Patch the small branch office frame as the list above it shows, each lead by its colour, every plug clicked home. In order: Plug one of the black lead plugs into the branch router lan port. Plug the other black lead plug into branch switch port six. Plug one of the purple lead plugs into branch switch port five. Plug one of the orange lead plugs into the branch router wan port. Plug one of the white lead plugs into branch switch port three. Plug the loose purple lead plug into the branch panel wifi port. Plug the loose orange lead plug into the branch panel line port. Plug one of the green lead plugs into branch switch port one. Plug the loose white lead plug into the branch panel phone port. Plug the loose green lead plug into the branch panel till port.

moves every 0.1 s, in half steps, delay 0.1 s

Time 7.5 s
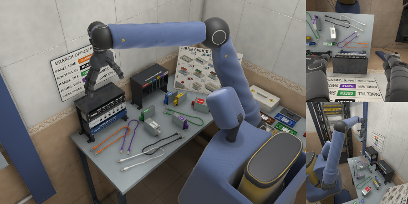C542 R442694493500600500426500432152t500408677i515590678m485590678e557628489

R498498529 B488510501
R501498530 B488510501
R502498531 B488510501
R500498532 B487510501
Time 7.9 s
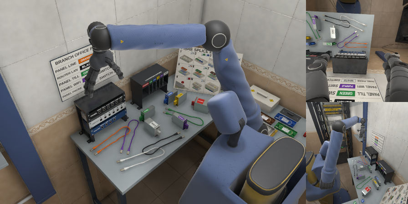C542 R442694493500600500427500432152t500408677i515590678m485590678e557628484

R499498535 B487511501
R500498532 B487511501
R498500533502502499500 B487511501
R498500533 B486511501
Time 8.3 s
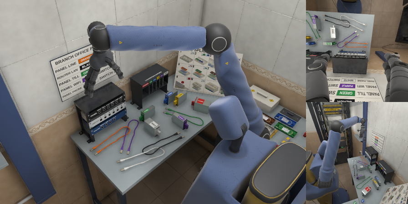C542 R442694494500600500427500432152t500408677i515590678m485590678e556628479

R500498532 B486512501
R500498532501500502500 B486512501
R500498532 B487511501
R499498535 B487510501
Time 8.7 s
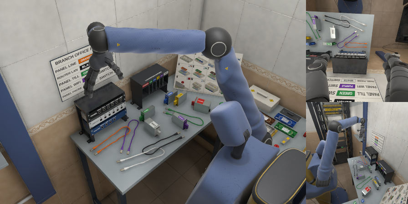C542 R442694493500600500426500432152t500408677i515590678m485590678e556629472

R500498532 B487510501
R501498530 B488510500
R502498527 B489510500
R500498528 B489510501
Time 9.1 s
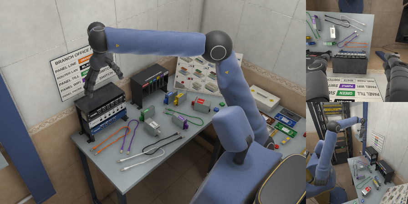C542 R442694493500600500426500432152t500408677i515590678m485590678e555630467

R498498524 B489509501
R499498522 B490508501
R500498521 B491507501
R500498521 B492507501
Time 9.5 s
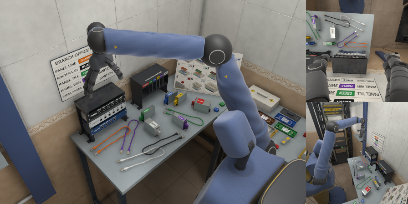C542 R441694493500600500427500432152t500408677i515590678m485590678e554630462

R499498519500502500500 B492506500
R501498513 B493506500
R501498511 B494505501
R501498509 B496504501
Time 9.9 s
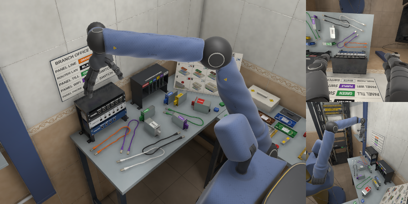C542 R441694493500600500426500433152t500408677i515590678m485590678e553631458

R500500507 B497503500
R500498504 B498502500
R501498502 B498501500
hold
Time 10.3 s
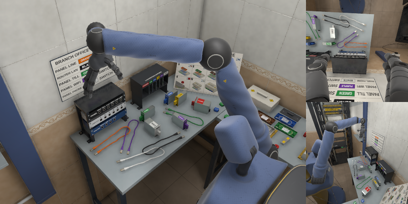C542 R441694493500600500426500433152t500408677i515590678m485590678e553631456

hold
hold
hold
hold
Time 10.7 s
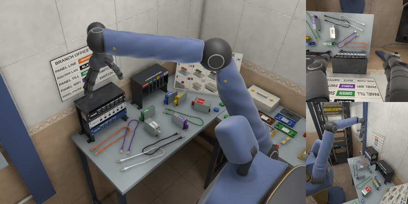C542 R441694493500600500426500433152t500408677i515590678m485590678e553631456

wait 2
Re497496511
hold
Re498490520
R501500497e497490523
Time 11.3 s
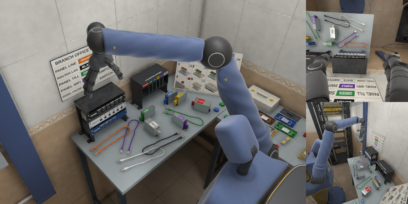C542 R441693493500600500426500432152t500408677i515590678m485590678e553630457

R501498497e498486524
Re498488524
Re499486526
Re499484531
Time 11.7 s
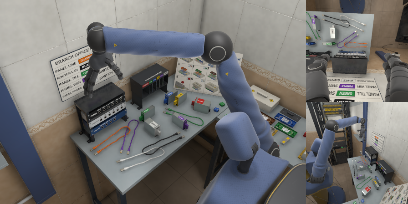C542 R441694493500600500426500433152t500408677i515590678m485590678e554627462

Re500482532
R500500496e499482535
Re500480537
Re500480539
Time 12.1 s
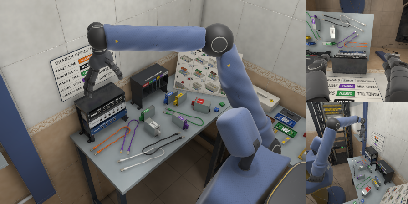C542 R441694493500600500426500432152t500408677i515590678m485590678e555622468

Re500478539
Re500478539
Re500476539
Re498476540
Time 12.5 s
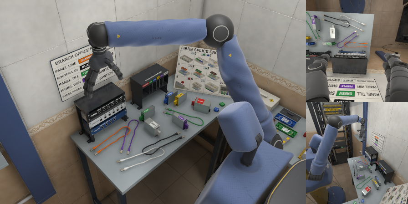C542 R441694493500600501426500432152t500408677i515590678m485590678e556617476

Re498476540
Re495476540
Re497476539
R501498495e497476539
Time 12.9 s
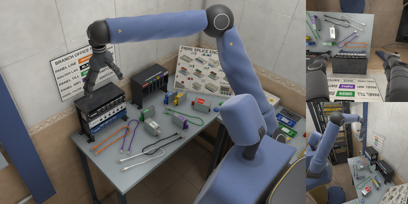C542 R441694493500600501426500432152t500408677i515590678m485590678e556611483

Re494476538
Re493476536
R500498496e492476534
Re493476532
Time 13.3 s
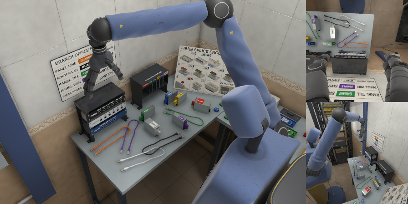C542 R441694493500600501426500432152t500408677i515590678m485590678e556605491

Re492478530
Re492480530
Re491480528
Re490478527
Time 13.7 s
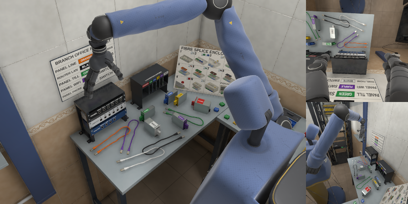C542 R441694493500600501426500432152t500408677i515590678m485590678e555600497

R501498495e490478527
Re490478527
Re489480525
Re488480523
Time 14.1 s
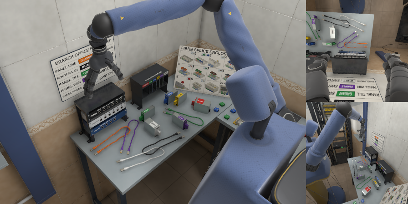C542 R441694493500600501426500432152t500408677i515590678m485590678e554594502

Re490480522
R500498496e490480522
Re488482523
Re487480521
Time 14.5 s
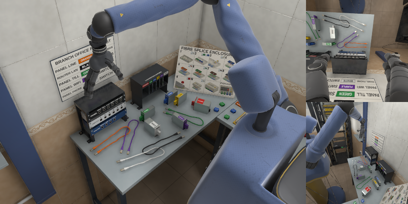C542 R441694493500600501426500432152t500408677i515590678m485590678e553589506

Re489480520
Re488480519
Re488480519
Re486482520
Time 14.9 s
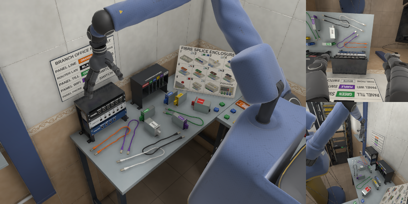C542 R441694493500600501426500432152t500408677i515590678m485590678e551584510

R501498495e488482519
Re487482517
Re487480517
Re487482517
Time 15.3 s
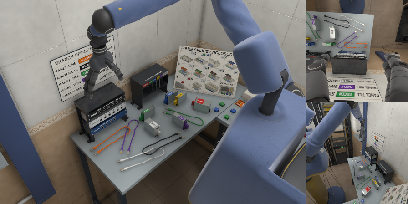C542 R441694493500600501426500432152t500408677i515590678m485590678e549579513

Re487484514
Re486488512
Re488488511
Re490490510
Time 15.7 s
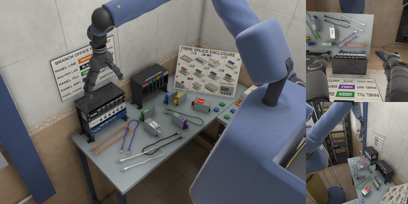C542 R441694493500600501426500432152t500408677i515590678m485590678e546575516

Re492490509
Re492492509
Re492494507
Re492496507
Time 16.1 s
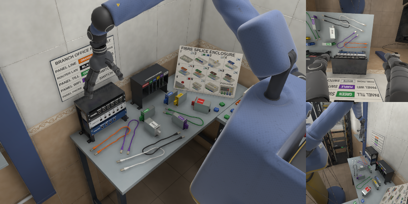C542 R441694493500600501426500432152t500408677i515590678m485590678e545572518

R500496496e492496507
Re494496506
R501496495
Re495500503
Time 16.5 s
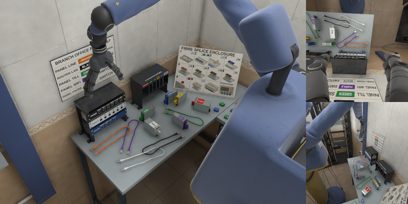C542 R441694493500600501426500432152t500408677i515590678m485590678e544570519

hold
hold
hold
hold
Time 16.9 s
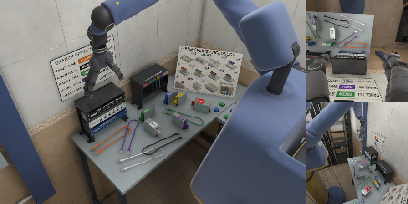C542 R442694493500600501426500432152t500408677i515590678m485590678e544570519

hold
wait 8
R510502497500488500500t500504500i500496500m500496500
R521508497500474500500t500512500i500488500m500488500
R531514498500460500500t500511500i500489500m500489500e515490510
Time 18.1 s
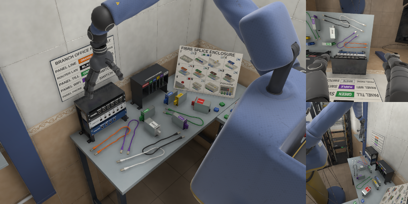C542 R442694493500600501429500430152t500409677i515589678m485589678e544570519

R538518499498450501500t500510499i500490499m500490499e518488508
R543520498498444501500t500507499i500490499m500490499
R546522496500440500500t500506500i500489500m500489500
R547522498500438500500t500506500i500488500m500488500
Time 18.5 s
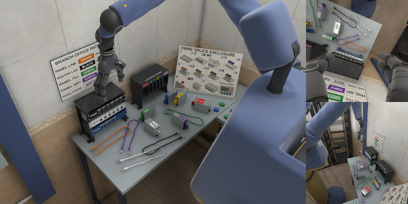C542 R450698493499600500456500410127t500424677i515573678m485573678e549567521

R547522498500438500500t500507500i500488500m500488500e521486504
R547522498500438500500t500508500i500488500m500488500e522484501
R549522497500438500500t500508500i500488500m500488500e520488502
R547524498500438500500t500508500i500488500m500488500e519492505
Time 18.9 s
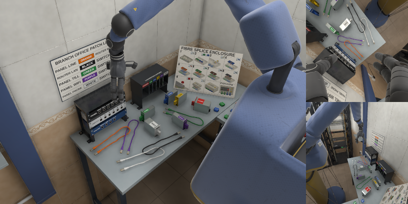C542 R460703494499600500501500400104t500432677i515559678m485559678e554563521

R547522498500438500500t500509500i500488495m500488495e522506522
R547522498500438500500t500509500i500488489m500488489e524520537
R548524500500438500500t500510500i500487483m500487483e522514531
R546522499500438500500t500510499i500489487m500489487e521518532
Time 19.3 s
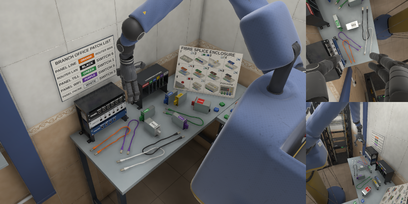C542 R470709494500600500545500411077t500443677i515542673m485542673e559563525

R546522496500438500500t500512492i500490494m500490494e522524538
R546524496500438500500t500512486i500490498m500490498
R549524497500438500500t500512484i500488499m500488499
R547522498500438500500t500511490i500495500m500495500e524526537
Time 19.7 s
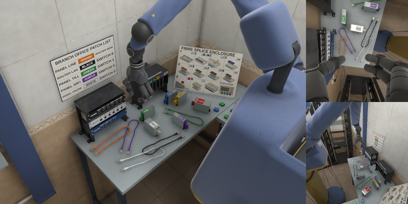C542 R480714495500600499580500440047t500459669i515528660m485528660e564566531

R547524498500440500500t500508495i500495500m500495500e524532542
R548528500500438500500t500506499e522528534
R546530499500438500500t500505500e523538540
R547532498500438500500t500506500e521540541
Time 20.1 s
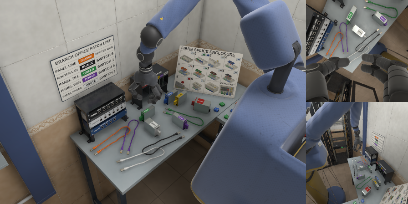C542 R490720495500600499598500481028t500470658i515520660m485520660e569570537

R548534500500438500500t500507500e520532535
R547536501501438502500e523546544
R549538502501438502500t500501499i500499499m500499499e525552543
R549542504500438500500t500501500i500500501m500500501e522546538
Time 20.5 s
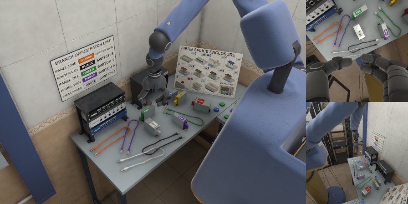C542 R500728496500600499597501526019t500478659i515519660m485519660e573578545

R548544503500438500500t500501500i500499500m500499500e523560544
R548548503500438500500t500503499i500497499m500497499e523564544
R547552505501438502500t500501500i500501500m500501500e530572548
R547552505501436502500i500501500m500501500e531576547
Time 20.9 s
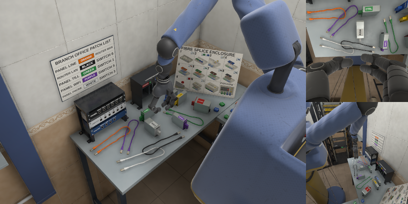C542 R510738497500600499575501566017t500479658i515518660m485518660e578589554

R549554504500438500500e529574543
R549554504500438500500e535584545
R549556504503438501500e535582540
R549558504501438502500e540588537
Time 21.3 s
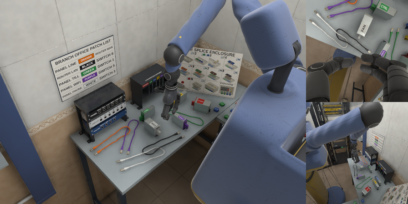C542 R520749499500600499538501592017t500479658i515519660m485519660e584605563

R547560505501438502500e544590537
R544566505500438500500e536584530
R541574504500438500500e526570522
R534580503501442502500e515568514
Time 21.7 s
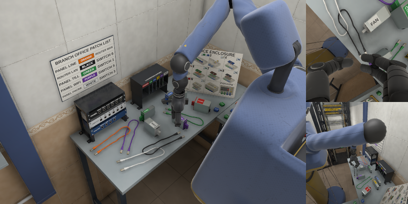C542 R530763501500600499494501600017t500479658i515519660m485519660e591622570

R527584503501448502500e510570513
R516580500501458502500e518592515
R508574498501468502500e525598516
R505562497500476500500
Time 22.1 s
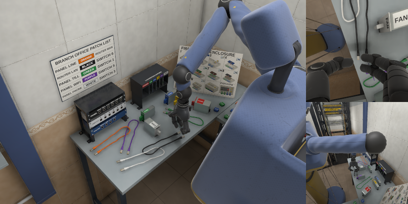C542 R535780502500600499457501590017t500479658i515519660m485519660e593637573

R502544499501484502500
R500522496
R500506496
R500498496502500499500
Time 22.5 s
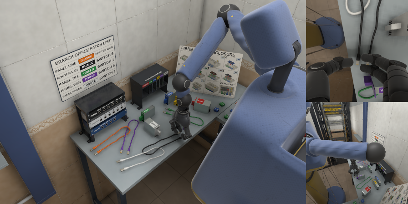C542 R536791502500600499446500584017t500479658i515519660m485519660e593648574

hold
R499498498500500500500
hold
hold
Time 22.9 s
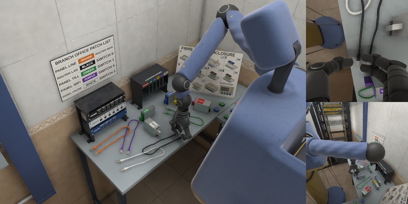C542 R536791502500600500446500584017t500479658i515519660m485519660e593648574

hold
hold
R500496496
R500494493
hold
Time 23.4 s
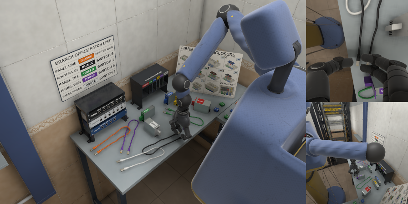C542 R536791502500600500446500584017t500479658i515519660m485519660e593648574

hold
hold
R499498498503500501500t500501500
R495500499509502504500t500503499i500498499m500498499
R492502498514504508500t500501500i500499500m500499500
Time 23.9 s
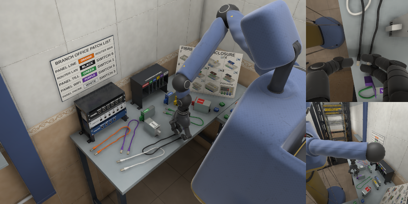C542 R536791502500600500446500584017t500480658i515519660m485519660e592648574

R492504498517506509500t500502500i500498500m500498500
R494506497513504506500t500500501i500500501m500500501
R496508498
R501508497
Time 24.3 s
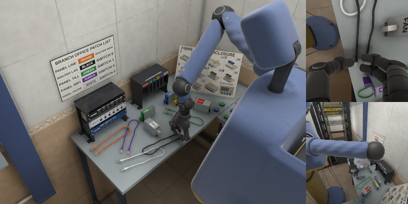C542 R534792503495599510449489585014t500482658i515518660m485518660e586650572

R502510496t500499500
R501510497
R499510498
R499508498
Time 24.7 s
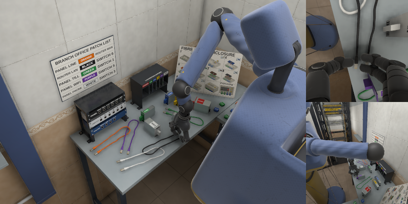C542 R534794503494599510449488585015t500481659i515518660m485518660e586652572

R500508496
R500508496
R501510497
R501510497
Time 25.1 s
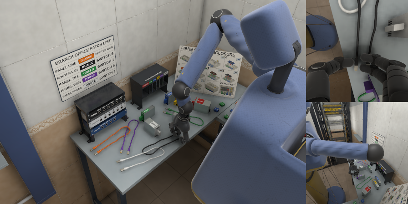C542 R534797503494599510449488585015t500481659i515518660m485518660e585654572

R501510497
R501510497
R501510497
R500508496e504504502
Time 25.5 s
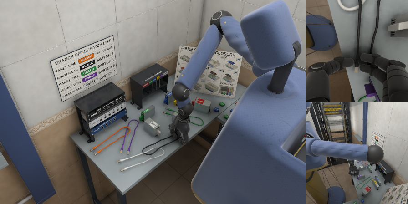C542 R534799503494599510449488585015t500480659i515518660m485518660e585656572

R500508496
R499508498
R501496497
hold
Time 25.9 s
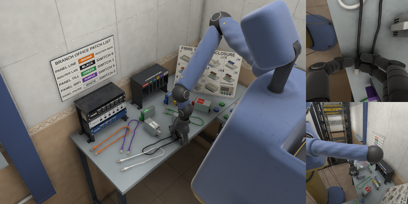C542 R534801502494599511449488585014t500481658i515518660m485517659e585657572

hold
hold
hold
hold
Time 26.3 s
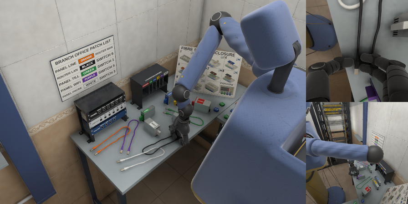C542 R534801503494599510449488585015t500481658i515518660m485518660e585657572

hold
R501498497498500501500
R502500499t500503500i500497500m500497500
Rt500502499i500498499m500498499
R502500499t500504498i500496498m500496498
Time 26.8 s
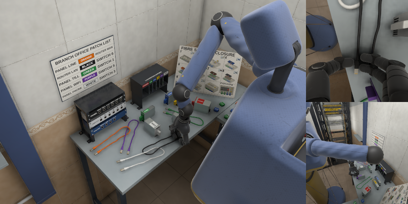C542 R534801503494599510449489585012t500482658i515517660m485516660e587657572

R501500497499500498500t500506497i500495498m500495498
hold
R498500497t500502500i500498500m500498500
hold
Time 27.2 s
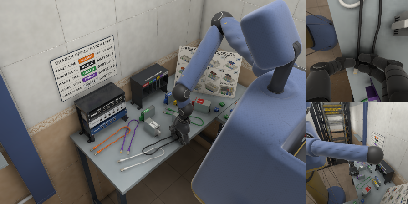C542 R534801503495599509449489585006t500485657i515513659m485514658e587657572

Rt500501500i500500501
Rm500499501
hold
hold
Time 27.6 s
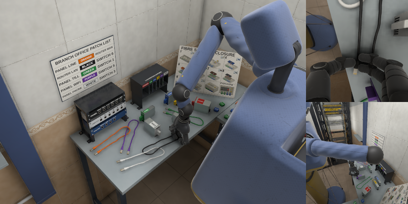C542 R534801503495599509449489585006t500485658i515513660m485514659e586657572

R501500497t500503499i500498499m500497500
Rt500508496i500494497m500493497
Rt500513493i500490495m500489495
Rt500514492i500490495m500488495
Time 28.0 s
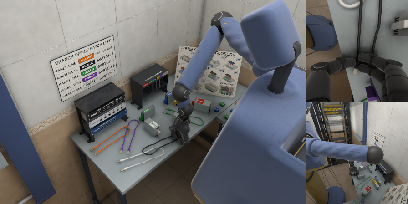C542 R534801503495599509449489585005t500485658i515511659m485513659e587657572

Ri500491495
Rt500514491
R499500498t500515491i500492495m500487494
hold
hold
